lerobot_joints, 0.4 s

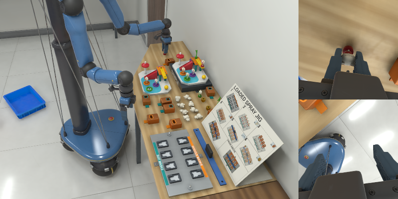R joints 31 2 110 0 -112 -28, 388 -402 903, 0 0 -100, -5 -100 0, 94. L joints 26 15 81 0 -96 5, 487 410 835, 0 0 -100, 52 -86 0, 26. Torso joints 736. Base. Camera 680 -1437 1894, -13 75 -64, 98 18 1
{"right_j1.pos": 31.3, "right_j2.pos": 2.3, "right_j3.pos": 110.2, "right_j4.pos": 0.0, "right_j5.pos": -112.4, "right_j6.pos": -28.2, "right_grip.pos": 100, "left_j1.pos": 25.6, "left_j2.pos": 15.3, "left_j3.pos": 81.1, "left_j4.pos": 0.1, "left_j5.pos": -96.4, "left_j6.pos": 5.5, "left_grip.pos": 28, "t1.pos": 735.6, "forward.pos": 0.0, "left.pos": 0.0, "turn_left.pos": 0.0}

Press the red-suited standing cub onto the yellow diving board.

{"right_j1.pos": 31.3, "right_j2.pos": 2.4, "right_j3.pos": 110.1, "right_j4.pos": 0.0, "right_j5.pos": -112.3, "right_j6.pos": -28.2, "right_grip.pos": 100, "left_j1.pos": 21.2, "left_j2.pos": 19.7, "left_j3.pos": 80.1, "left_j4.pos": 0.0, "left_j5.pos": -99.8, "left_j6.pos": 9.4, "left_grip.pos": 0, "t1.pos": 735.7, "forward.pos": 0.0, "left.pos": 0.0, "turn_left.pos": 0.0}
